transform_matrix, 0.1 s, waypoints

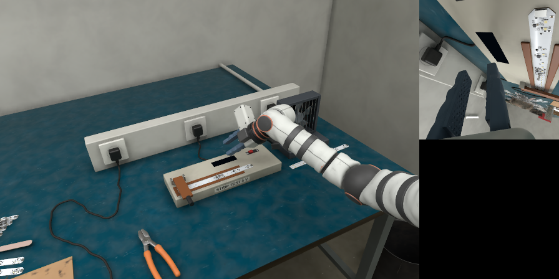R 584 -471 81, 71 6 -70, -57 63 -53, 28. Camera 232 224 637, 44 -71 -55, -87 -48 -7
matrix: -0.403 -0.573 0.714 0.584 -0.776 0.627 0.065 -0.471 -0.485 -0.528 -0.698 0.081; gripper: 0.028

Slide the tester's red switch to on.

matrix: -0.421 -0.571 0.705 0.562 -0.784 0.620 0.033 -0.522 -0.456 -0.539 -0.709 0.063
